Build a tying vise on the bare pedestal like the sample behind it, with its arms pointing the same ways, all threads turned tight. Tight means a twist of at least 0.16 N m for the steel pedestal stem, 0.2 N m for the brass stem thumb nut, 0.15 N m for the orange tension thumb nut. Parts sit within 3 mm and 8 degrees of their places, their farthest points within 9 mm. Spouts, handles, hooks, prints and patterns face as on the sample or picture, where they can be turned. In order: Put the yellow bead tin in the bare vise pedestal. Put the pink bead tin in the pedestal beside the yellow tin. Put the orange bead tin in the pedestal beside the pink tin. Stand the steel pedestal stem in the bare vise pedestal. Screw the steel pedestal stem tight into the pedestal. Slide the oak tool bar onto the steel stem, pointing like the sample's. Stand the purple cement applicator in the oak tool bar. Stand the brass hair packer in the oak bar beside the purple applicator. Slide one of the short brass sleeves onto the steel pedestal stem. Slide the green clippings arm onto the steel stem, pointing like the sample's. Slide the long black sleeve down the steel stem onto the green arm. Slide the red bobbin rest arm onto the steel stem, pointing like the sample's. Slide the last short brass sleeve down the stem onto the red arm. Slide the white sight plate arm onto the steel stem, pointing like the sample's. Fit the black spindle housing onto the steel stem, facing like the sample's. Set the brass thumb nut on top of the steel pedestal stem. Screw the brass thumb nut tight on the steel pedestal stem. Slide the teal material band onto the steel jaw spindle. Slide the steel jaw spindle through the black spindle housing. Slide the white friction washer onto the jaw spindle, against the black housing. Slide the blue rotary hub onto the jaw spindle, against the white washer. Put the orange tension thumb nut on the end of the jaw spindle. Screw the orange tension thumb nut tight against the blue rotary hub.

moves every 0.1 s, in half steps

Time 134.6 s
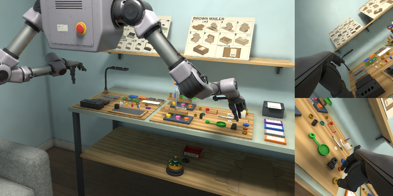C517 R619615568531594487538500592024t515527625i522566626m505566625r489540566l473538559e543552493 L394578633519586546467550420096t515512623i526395624m505394625r484394622l460398603e338550520

B522478542
B530470556
B535466565
B538464570
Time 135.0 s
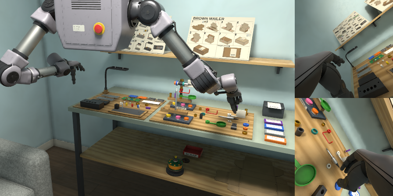C517 R625615601533594491524500597024t515527625i522566626m505566625r489540566l473538559e561552516 L393578632512586549479550416096t515512623i526395624m505394625r484394622l460398603e354550513

B536466567
B531470558
B524476546
B515485529
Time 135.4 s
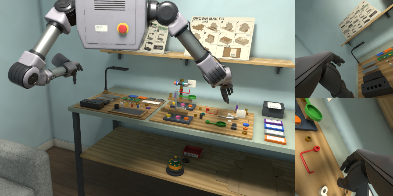C517 R626615642534594497507500600024t515527625i522566626m505566625r489540566l473538559e577552546 L392578632504586550494550414096t515512623i526395624m505394625r484394622l460398603e374550507

B506494512
hold
hold
hold
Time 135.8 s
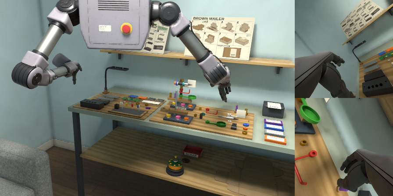C517 R625615646534594498505500600024t515527625i522566626m505566625r489540566l473538559e579552550 L392578632502586550495550414096t515512623i526395624m505394625r484394622l460398603e377550507

hold
hold
R504500499
R524496499
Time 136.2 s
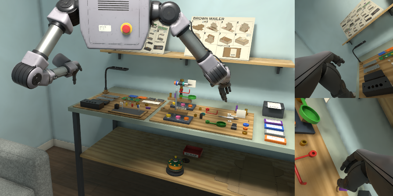C517 R626615646534594498505500600024t515527625i522566626m505566625r489540566l473538559e579552550 L392578632502586550495550414096t515512623i526395624m505394625r484394622l460398603e377550507

R549494497
R569492496
R579496495
R571502496
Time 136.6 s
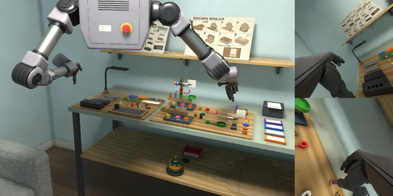C517 R639614646534594498505500600024t515527625i522566626m505566625r489540566l473538559e583548555 L392578632502586550495550414096t515512623i526395624m505394625r484394622l460398603e377550507

R553508498
R525506497
R508502499
hold
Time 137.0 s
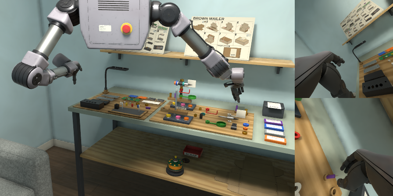C517 R646615645534594498505500600024t515527625i522566626m505566625r489540566l473538559e584546559 L392578632502586550495550414096t515512623i526395624m505394625r484394622l460398603e377550507

hold
hold
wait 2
R498516500500502500500
R498530500
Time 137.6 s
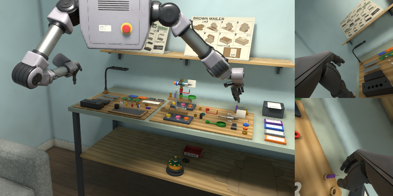C517 R646616645534594498505500600024t515527625i522566626m505566625r489540566l473538559e583547560 L392578632502586550495550414096t515512623i526395624m505394625r484394622l460398603e377550507

R496534499
R498528500
R500526500
R500526502
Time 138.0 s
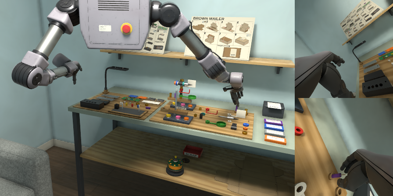C517 R645622645534594498506500600024t515527625i522566626m505566625r489540566l473538559e580549563 L392578632502586550495550414096t515512623i526395624m505394625r484394622l460398603e377550507

R500526500
R500522500
R500512500
hold
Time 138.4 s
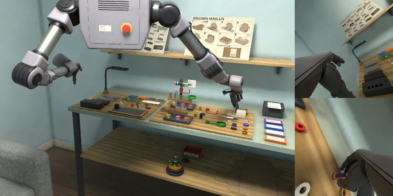C517 R645627645534594498506500600024t515527625i522566626m505566625r489540566l473538559e578550567 L392578632502586550495550414096t515512623i526395624m505394625r484394622l460398603e377550507

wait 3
R500500498
hold
hold
R498500500
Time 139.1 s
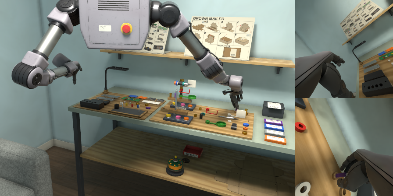C517 R645627645534594498506500600024t515527625i522566626m505566625r489540566l473538559e578550567 L392578632502586550495550414096t515512623i526395624m505394625r484394622l460398603e377550507

hold
hold
Rt500505500i500495500m500496500
Rt500506500i499494500m500495500
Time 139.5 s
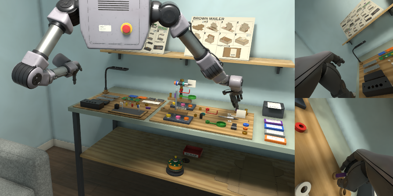C517 R645627645534594498506500600022t515528625i522565626m505566625r489540566l473538559e578550566 L392578632502586550495550414096t515512623i526395624m505394625r484394622l460398603e377550507

Rt500506500i499493500m500495500
Rt500506500i499493500m500495500
Rt500505500i499493500m500495500
Rt500505500i499493500m500495500
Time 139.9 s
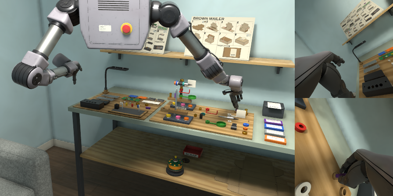C517 R645627645534594498506500600007t515535625i521556626m505559626r489540566l473538559e578550566 L392578632502586550495550414096t515512623i526395624m505394625r484394622l460398603e377550507

Rt500501499m500495499
Rt501505498i500496498m500498499
Rt501511496i500496497m500497498r500500497l500500498
Rt501515495i500495497m500497498
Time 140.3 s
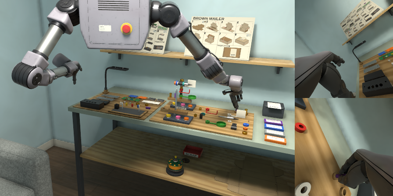C517 R645627645534594498506500600004t515536624i521554626m505557625r489540566l473538559e578550566 L392578632502586550495550414096t515512623i526395624m505394625r484394622l460398603e377550507

Rm500496498r500500497l500500497
Rt501511496m500494497r500500497
Rr500500497l500500498
Rr500500497l500500498
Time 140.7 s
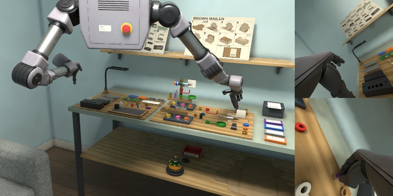C517 R645627645534594498506500600003t515538624i521554625m505558625r489540561l473538556e578550566 L392578632502586550495550414096t515512623i526395624m505394625r484394622l460398603e377550507

hold
R502492500r500501497l500501498
R500476500
R490460499500496500500t502511497r500501498l500501498
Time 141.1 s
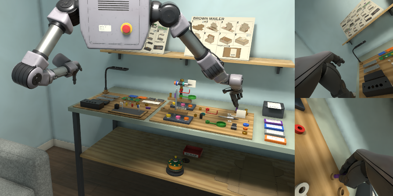C517 R645624645534594498506500600003t515538624i521554625m505558625r488541558l473539553e579550565 L392578632502586550495550414096t515512623i526395624m505394625r484394622l460398603e377550507

R472448498500488500500
R444452498500482498500r500501499l500501498
R414464496500478498500
R396476493500476498500
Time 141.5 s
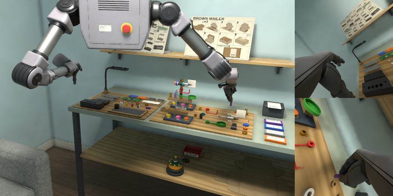C517 R631615644536593503492500600003t515538624i521554625m505558625r488542557l472540551e583547551 L392578632502586550495550414096t515512623i526395624m505394625r484394622l460398603e377550507

R392480494500476500500
R390482494500476500500
R390484494500476500500
R390488492498476498500
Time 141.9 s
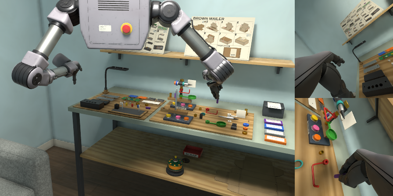C517 R609611643536593509475501597003t515538624i521554625m505558625r488542557l472540551e582547540 L392578632502586550495550414096t515512623i526395624m505394625r484394622l460398603e377550507

R390488492500478498500
R392490492500478500500
R394490491500478500500
R400490492498478498500
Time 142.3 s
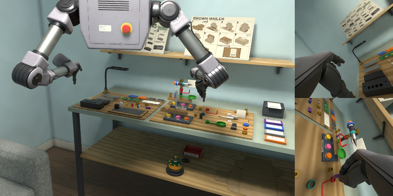C517 R586608642536592514461501592003t515538624i521554625m505558625r488542557l472540551e575552534 L392578632502586550495550414096t515512623i526395624m505394625r484394622l460398603e377550507

R410492491498482500500
R422494493500484500500
R430496492500486500500
R427498489500486500500
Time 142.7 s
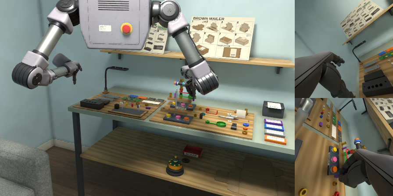C517 R570607640535592518450502587003t515538624i521554625m505558625r488542557l472540551e565559531 L392578632502586550495550414096t515512623i526395624m505394625r484394622l460398603e377550507

R417496490500482500500
R405496486500480498500t500510497r500501499l500501500
R397496483498478498500
R394500477498478498500
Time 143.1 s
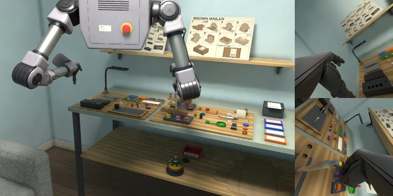C517 R550606637533591523438503578003t515538624i521553625m505558625r488543556l472540551e546567529 L392578632502586550495550414096t515512623i526395624m505394625r484394622l460398603e377550507

R393500474500476498500
R400506463500476498500
R410512453498474498500
R440518443498474498500
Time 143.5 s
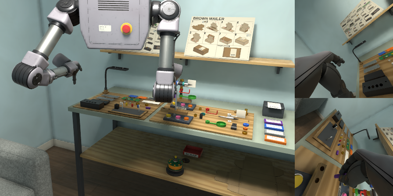C517 R529608628531591529425504566003t514537624i521553625m505558625r488543556l472541551e517570525 L392578632502586550495550414096t515512623i526395624m505394625r484394622l460398603e377550507

R483526437498476500500
R518526444500480500500
R530520460500486500500
R521510481500492500500
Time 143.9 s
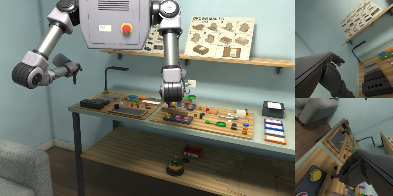C517 R532612619528591532417505556003t514537624i521553625m505558625r488543556l472541551e525565513 L392578632502586550495550414096t515512623i526395624m505394625r484394622l460398603e377550507

hold
hold
hold
hold
Rt502511497i500496499m500493497
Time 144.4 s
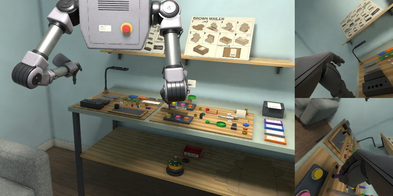C517 R532613618527591532417505556003t514537624i521553625m505558625r488543556l472541551e529565512 L392578632502586550495550414096t515512623i526395624m505394625r484394622l460398603e377550507

hold
hold
hold
R502502498498500502500
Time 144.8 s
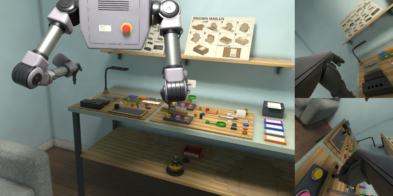C517 R532613618527591532417505556003t515538625i521553626m505558625r488543556l472541551e529565512 L392578632502586550495550414096t515512623i526395624m505394625r484394622l460398603e377550507

R503504496495500503500
R502506498495500503500
R500506500
R498506500
